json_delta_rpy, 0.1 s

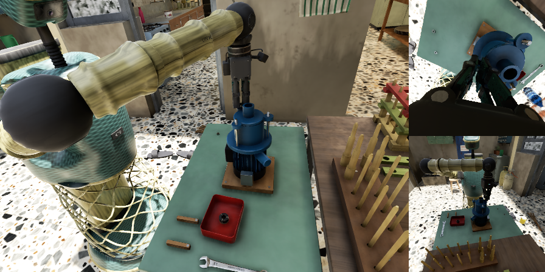R 678 124 269, -1 0 -100, 40 -92 0, 8. Camera 891 -493 597, -42 71 -57, 89 43 -13

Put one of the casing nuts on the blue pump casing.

{"arm": {"position": {"x": -0.1, "y": -0.4, "z": 0.0}, "rotation": {"roll": -0.1, "pitch": -0.1, "yaw": -10.8}, "grip": 0.00}}
